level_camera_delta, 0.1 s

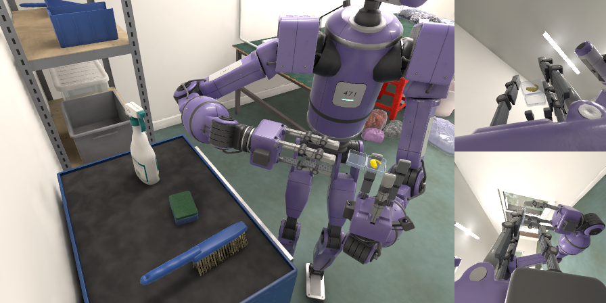R 218 424 522, 91 2 -41, -1 100 1, 40. L 335 419 470, -3 -100 1, 42 0 91, 46. Camera 680, 0 61 79, 100 0 0

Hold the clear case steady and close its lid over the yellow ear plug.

R507522498499499498500 L500500500500500500491
